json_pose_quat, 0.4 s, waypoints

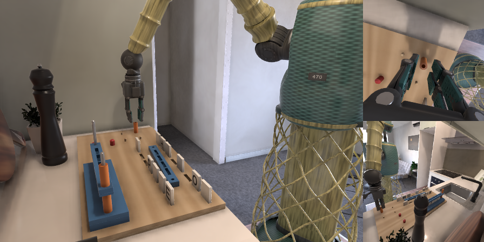R 571 -592 88, 0 0 -100, -88 47 0, 31. Base. Camera 1230 186 381, -74 -60 -30, -63 78 0
{"arm": {"position": [0.571, -0.592, 0.088], "rotation": [0.000, 0.514, -0.858, 0.002], "gripper": 0.031}, "base": [0.000, 0.000, 0.000]}

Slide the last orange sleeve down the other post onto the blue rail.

{"arm": {"position": [0.571, -0.593, 0.063], "rotation": [0.001, 0.513, -0.858, 0.001]}}
